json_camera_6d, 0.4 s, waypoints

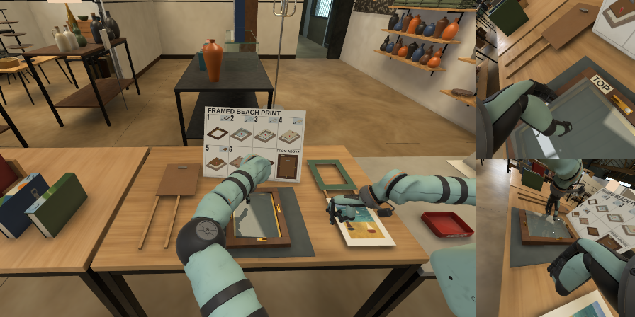R 290 193 669, -24 90 36, -74 -41 53, 0, tips 18 37 68, 15 40 104, 5 37 62. L 7 162 778, 29 64 71, 95 -30 -11, 47, tips 12 -12 104, 17 -75 104, 4 -69 105. Base. Camera 632, 1 -81 -59
{"right": {"position": [0.290, 0.193, 0.669], "rotation": [-0.627, 0.146, -0.765, -0.743, -0.408, 0.531], "gripper": 0.000, "thumb": [0.018, 0.037, 0.068], "index": [0.015, 0.040, 0.104], "middle": [0.005, 0.037, 0.062]}, "left": {"position": [0.007, 0.162, 0.778], "rotation": [-0.144, -0.707, 0.693, 0.948, -0.300, -0.109], "gripper": 0.047, "thumb": [0.012, -0.012, 0.104], "index": [0.017, -0.075, 0.104], "middle": [0.004, -0.069, 0.105]}, "base": [0.000, 0.000, 0.000]}

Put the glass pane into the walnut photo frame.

{"right": {"position": [0.290, 0.193, 0.669], "rotation": [-0.627, 0.146, -0.765, -0.743, -0.408, 0.531], "gripper": 0.000, "thumb": [0.018, 0.037, 0.068], "index": [0.014, 0.040, 0.104], "middle": [0.005, 0.037, 0.062]}, "left": {"position": [0.000, 0.163, 0.778], "rotation": [-0.145, -0.706, 0.693, 0.948, -0.299, -0.107], "gripper": 0.047, "thumb": [0.012, -0.011, 0.105], "index": [0.018, -0.069, 0.105], "middle": [0.004, -0.071, 0.105]}, "base": [0.000, 0.000, 0.000]}
